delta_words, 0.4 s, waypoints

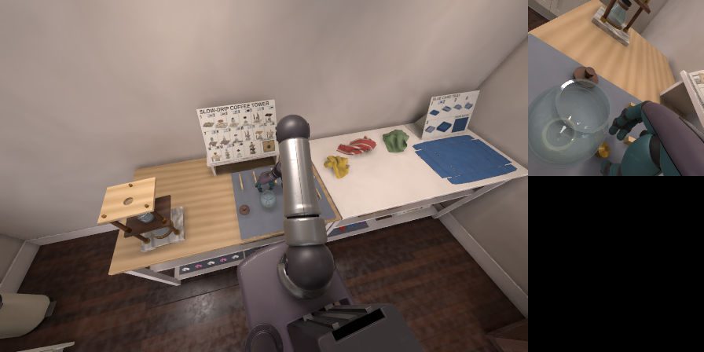R 9 858 547, 0 100 1, -100 0 -4, 36, tips 14 21 124, 24 72 126, 6 72 125, -10 40 66, -21 39 59. Base. Camera 919, 0 80 60, 100 0 0

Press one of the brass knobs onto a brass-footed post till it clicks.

R left 1 down 6 close 4t501504500i500498500m500499500r500500499l500500500 B500500500
